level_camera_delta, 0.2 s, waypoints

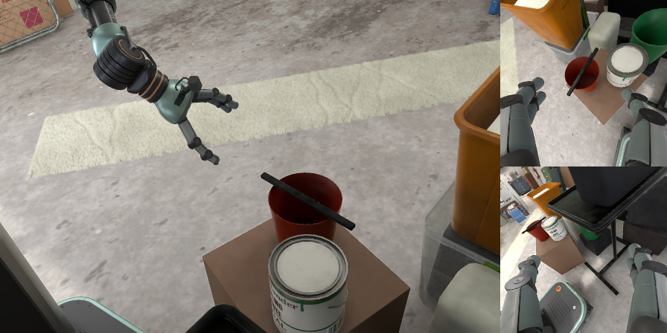R -491 549 72, 84 47 28, 16 27 -95, 126, tips 0 -75 146, 12 74 147, -12 74 147. L -108 536 727, 67 74 5, -24 29 -93, 116, tips 0 67 146, 12 -66 147, -12 -66 147. Camera 1458, -6 66 75, 100 9 0

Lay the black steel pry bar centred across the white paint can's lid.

R500500500 L515522509509504510484t500492500i500511500m500511500
